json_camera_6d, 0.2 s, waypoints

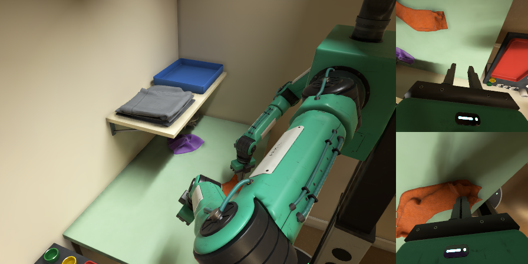R 211 233 1279, -2 83 56, 90 -23 37, 3. L -40 269 852, -29 54 79, -52 61 -60, 30. Base. Camera 953, 2 -83 -56
{"right": {"position": [0.211, 0.233, 1.279], "rotation": [-0.434, -0.513, 0.741, 0.901, -0.227, 0.370], "gripper": 0.003}, "left": {"position": [-0.040, 0.269, 0.852], "rotation": [0.804, 0.586, -0.105, -0.522, 0.609, -0.598], "gripper": 0.030}, "base": [0.000, 0.000, 0.000]}

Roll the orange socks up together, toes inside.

{"right": {"position": [0.210, 0.230, 1.277], "rotation": [-0.433, -0.513, 0.741, 0.901, -0.228, 0.368], "gripper": 0.005}, "left": {"position": [-0.040, 0.269, 0.852], "rotation": [0.804, 0.585, -0.106, -0.522, 0.608, -0.598], "gripper": 0.030}, "base": [0.000, 0.000, 0.000]}
